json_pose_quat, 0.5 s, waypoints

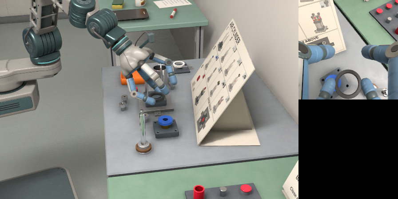R 496 -518 183, 49 -51 -71, -86 -12 -50, 67, tips 0 -43 158, 42 0 157, 0 44 158, -44 0 158. Base. Camera 97 -1490 767, 30 81 -51, 93 -37 -4
{"arm": {"position": [0.496, -0.518, 0.183], "rotation": [0.004, 0.644, -0.663, 0.382], "gripper": 0.067, "thumb": [0.000, -0.043, 0.158], "index": [0.042, 0.000, 0.157], "middle": [0.000, 0.044, 0.158], "ring": [-0.044, 0.000, 0.158]}, "base": [0.000, 0.000, 0.000]}

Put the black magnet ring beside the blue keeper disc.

{"arm": {"position": [0.534, -0.495, 0.104], "rotation": [0.006, 0.644, -0.663, 0.382], "gripper": 0.053, "index": [0.042, 0.000, 0.158], "middle": [0.000, 0.031, 0.155], "ring": [-0.030, 0.000, 0.155]}}
